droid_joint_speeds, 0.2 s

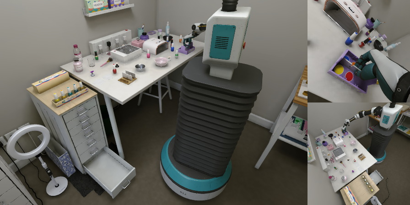R joints -3 71 65 85 -38 -22, 381 -712 785, 2 -6 -100, 99 -16 3, 6, tips 15 36 125, 24 58 125, 6 56 126, -10 43 56, -22 42 51. Torso joints 299. Base. Camera -81 961 1456, 34 -71 -62, -90 -44 1

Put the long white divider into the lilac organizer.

[0.00, 0.00, 0.00, 0.00, 0.00, 0.00, 0.84, 0.000, -0.007, -0.002, 0.000, 0.000, 0.000, 0.000, 0.009, -0.003, 0.000, -0.001, 0.016, 0.000, -0.011, 0.018, 0.000, 0.000, 0.000, 0.00]
